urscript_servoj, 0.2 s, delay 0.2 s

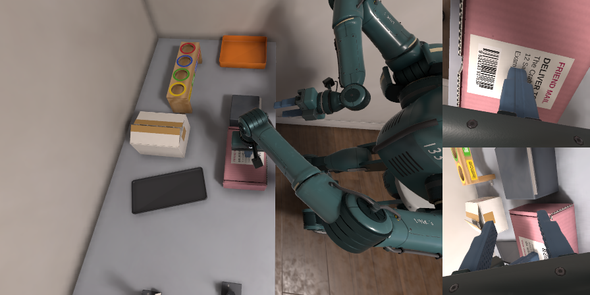R joints 121 30 -109 136 -120 94 20, 431 -122 169, 78 -18 -60, -61 -2 -79, 50. L joints 109 5 -116 67 -62 77 -34, 530 8 82, 0 -1 -100, 100 3 0, 0. Torso joints 258. Base. Camera 560 298 756, 9 -41 -91, -99 -11 -5
servoj([2.1147, 0.5224, -1.9020, 2.3723, -2.0999, 1.6391, 0.3469]) # right
rq_move(139) # right
servoj([1.9072, 0.0907, -2.0170, 1.1707, -1.0806, 1.3428, -0.5917]) # left
rq_move(255) # left
set_torso([0.258])
set_base([0.000, 0.000, 0.0000])

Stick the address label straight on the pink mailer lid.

servoj([2.1148, 0.5221, -1.9013, 2.3714, -2.0990, 1.6393, 0.3464]) # right
servoj([1.9521, 0.1316, -2.0063, 1.3059, -1.0803, 1.3276, -0.5122]) # left
rq_move(254) # left
